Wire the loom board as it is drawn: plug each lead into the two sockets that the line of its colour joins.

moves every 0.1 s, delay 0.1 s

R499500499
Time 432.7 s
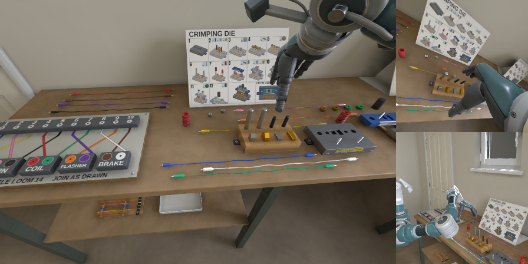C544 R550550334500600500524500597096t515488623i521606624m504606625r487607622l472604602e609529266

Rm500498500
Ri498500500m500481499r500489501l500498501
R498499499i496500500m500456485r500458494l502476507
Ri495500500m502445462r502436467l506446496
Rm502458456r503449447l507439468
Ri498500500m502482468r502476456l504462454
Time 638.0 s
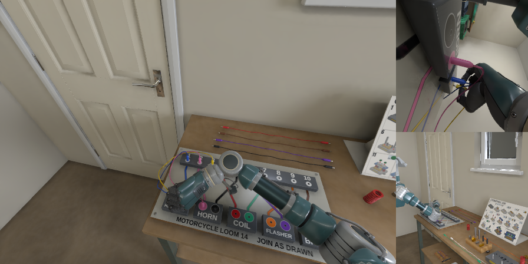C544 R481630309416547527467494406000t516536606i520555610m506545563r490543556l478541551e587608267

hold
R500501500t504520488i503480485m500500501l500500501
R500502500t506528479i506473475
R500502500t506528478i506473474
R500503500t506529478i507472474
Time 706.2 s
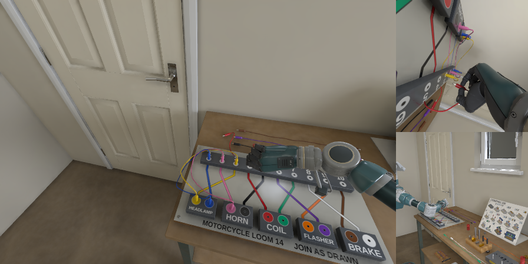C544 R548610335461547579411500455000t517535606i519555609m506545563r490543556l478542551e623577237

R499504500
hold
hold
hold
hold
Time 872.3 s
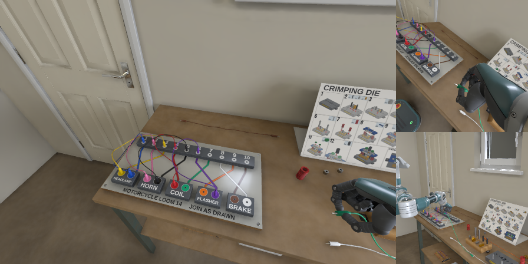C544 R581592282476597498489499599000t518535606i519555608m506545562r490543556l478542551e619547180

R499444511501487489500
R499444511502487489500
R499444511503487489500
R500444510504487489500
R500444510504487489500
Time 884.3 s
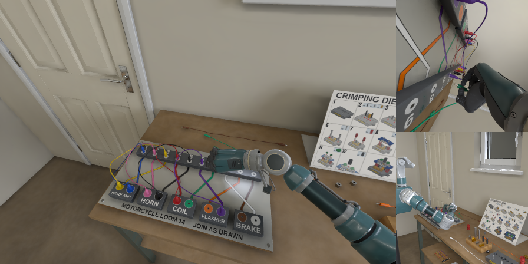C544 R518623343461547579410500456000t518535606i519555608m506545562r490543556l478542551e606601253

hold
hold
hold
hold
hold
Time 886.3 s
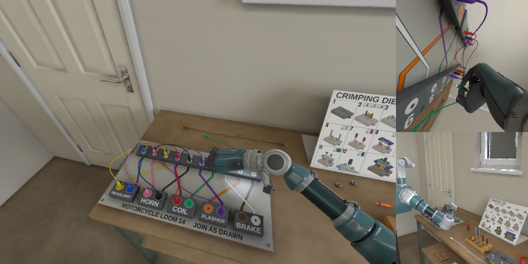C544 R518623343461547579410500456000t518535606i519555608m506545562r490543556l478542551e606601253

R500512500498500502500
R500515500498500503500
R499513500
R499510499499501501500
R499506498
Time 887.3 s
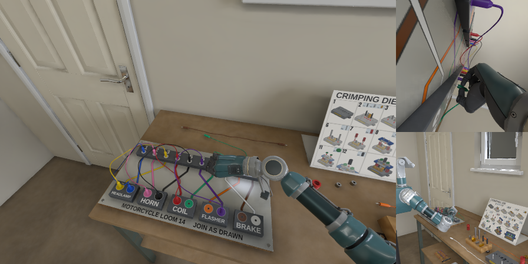C544 R518631343460548578410495457000t517535606i519555608m506545562r490543556l478542551e603605250

R499501494t501507497i501493496
Rt502508496i502492495e503498499
Rt502510495i502491494
R499500500t502511495i502490494
R499501501t502512494i502489493
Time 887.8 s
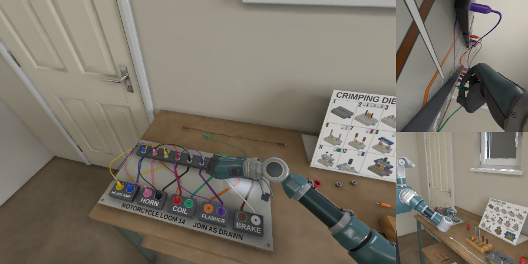C544 R518631341460548578410495457000t516535606i519555608m506545562r490543556l478542551e605604250

hold
R498502500
Ri503488492
hold
R499501500
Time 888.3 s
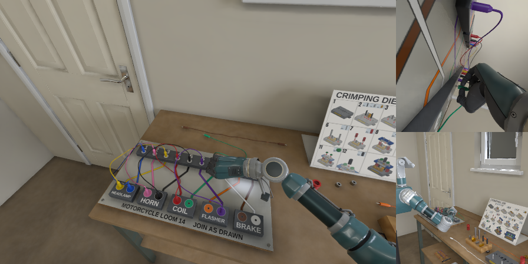C544 R518631342460548578410495457000t516536606i519555609m506545562r490543556l478542551e604605250

hold
hold
Rt504518489i504482487m500500501
Rt505527481i506475478
R499502500t506527480i507475477
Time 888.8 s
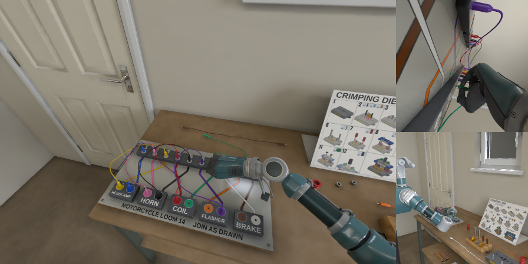C544 R518631342460548578410495457000t516536606i519555609m506545563r490543556l478542551e604605250

R499503500t506528479i507473476
R499504499t506527480i507473475
R499504499
R499505499
R498504499
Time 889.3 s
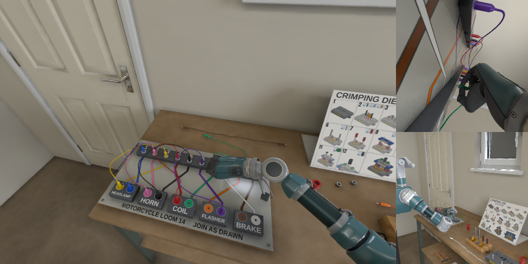C544 R518632342460547578410495457000t516537606i518556609m506545563r490543556l478542551e604605250

hold
hold
R499503498
R499501498
R499502499
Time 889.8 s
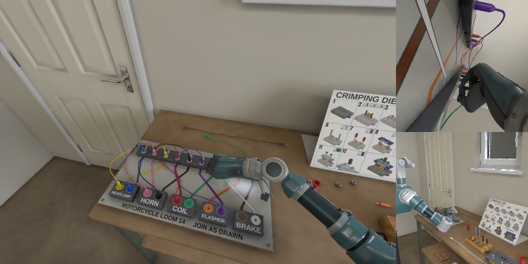C544 R518632342460548578410495457000t516537606i518556609m506545563r490543556l478542551e604605250

R499504499
R499507499
R500510499499499501500
R500512499
R501512499499500501500
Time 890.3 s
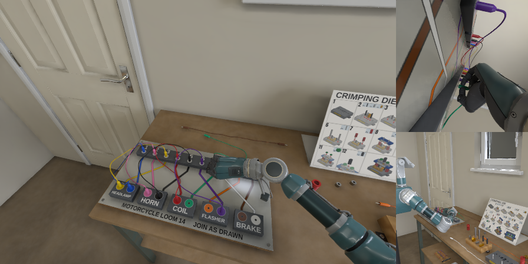C544 R518633342459547578410494456000t516538606i518556609m506545563r490543556l478542551e603606250

R501510499
R501510499499500500500
R500510499t507525481i508472473m500500499
Rt506526479i507472475
R499510498
hold
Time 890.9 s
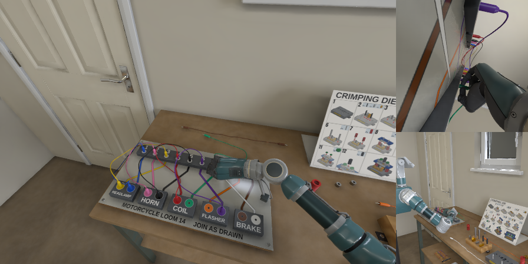C544 R519634343458547578410493456000t515538605i518557609m506545563r490543556l478542551e603607249

R499509498
hold
R499508498
R498504498500500498500
R498500498500500497500
R498499498
R498499498
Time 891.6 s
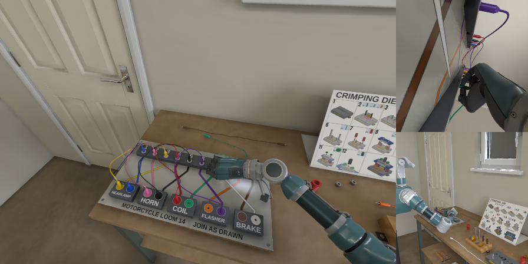C544 R519634342459548578410494457000t514539605i518557609m506545562r490543556l478542551e603607249

R498499498501500499500
hold
hold
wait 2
Rt503514491i503483489
Rt500500499i500499500
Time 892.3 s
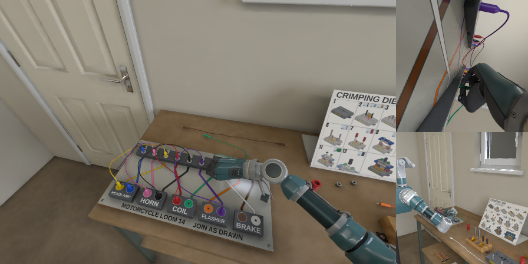C544 R518634342460548578410495457000t515539605i518557609m506545562r490543556l478542551e603606249

Rt500499500i500501500
Rt500499500i500502500
Rt500498500i500503500
Rt500498500i499503500
Rt501491501i499508499m500499504r500499502l501498502
Rt502493501m500499506r500498506l500499503
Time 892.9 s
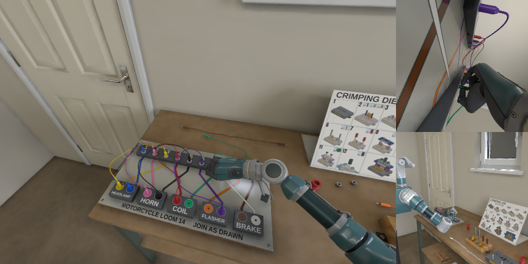C544 R518634342460548578410495457001t515536605i519559610m506545562r490543556l478542551e603606249

Ri499505499m500500506r500499505l501498506
Rm500500506r500499503l500500504
Rt501499500i500500499m500500506r500500502l500500502
Rr500500502l500500502
R501496495m500500503r500500502
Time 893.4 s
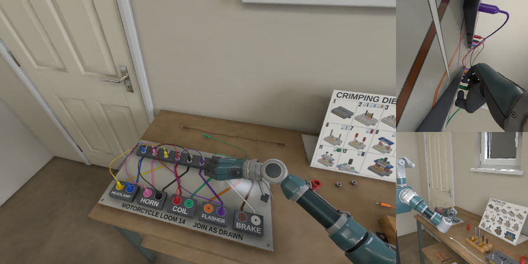C544 R518634342460548578410496457011t517529606i517566608m506544571r490541562l478540556e603606249

R504491488r500500502
R507485484499501500500r500500502l501500501
R506480485497502500500r500500502e516483493
R503475491493505499500
R500473499488508499500r500499501l500499501
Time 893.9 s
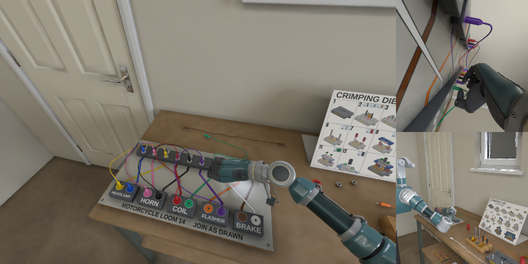C544 R521628337461549578409495458011t517528606i518566608m506544574r490541565l479540559e608602246

R497471505485510499500
R496469507483510500500
R496468508483511500500
R497470509483511501500
R496473512483511502500
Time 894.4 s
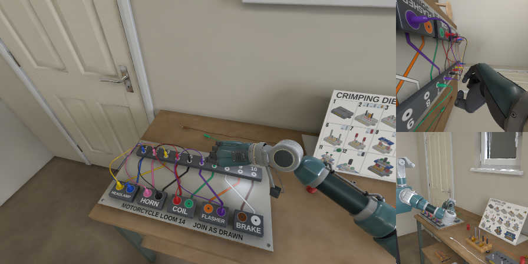C544 R522614339474568568404488476011t517528606i518566608m506544574r490540566l478539559e611590255

R497476515483511503500
R497481515484511503500
R497487512484510504500
R497492509484510505500
R498494508484511505500
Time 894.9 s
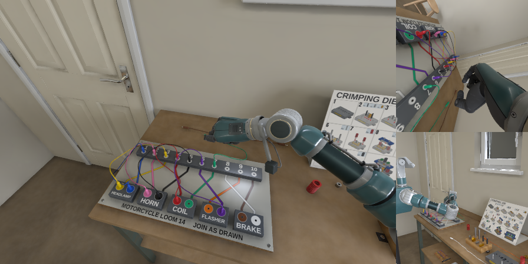C544 R521604345482585550402480500011t517528606i518566608m506544574r490540566l478539560e608583266

R499495508485511506500
R498496508485511506500
R499496509486511507500
R498496509486511508500
R499497509487512508500e496497506
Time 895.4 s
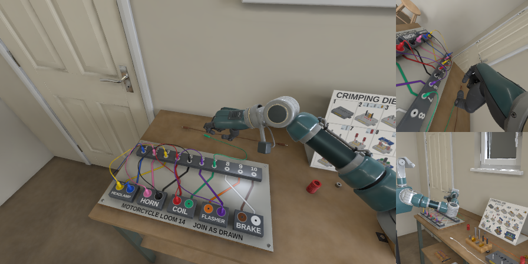C544 R521602349480594529407473525011t517528606i518566608m506544574r490540566l478539560e604581271

R499498510487512508500e497498504
R499498510488512509500e497500503
R499499511489513510500
R500499512490514510500
R500500512490514509500
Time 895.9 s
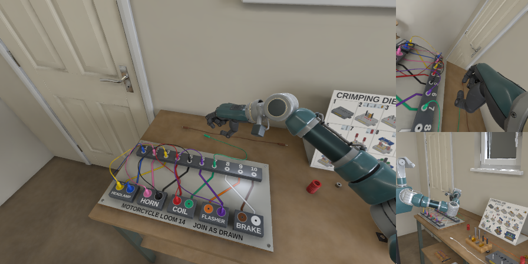C544 R520602354470594513420468551011t517528606i518566608m506544574r490540566l478539560e602580273

R499500512491514509500
R498501512491515509500
R498501512492516509500
R498501511493516508500
R499501511494517507500
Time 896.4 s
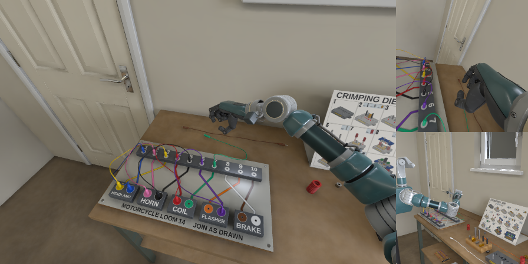C544 R520602360457590507443467575011t517528606i518566608m506544574r490540566l478539560e601582273

R498500512494517507500
R498500512494518506500
R498501511494518505500
R498501511494519505500
R498501511494519504500
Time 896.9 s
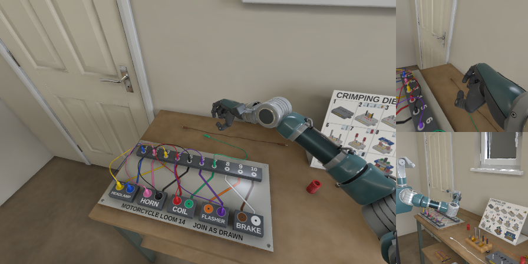C544 R520602367450586512472471592011t517528606i518566608m506544574r490540566l478539560e600582274

R497501510495519504500
R497501510495518503500
R498502509494519503500e489503508
R498502509493519503500
R497503508494519502500
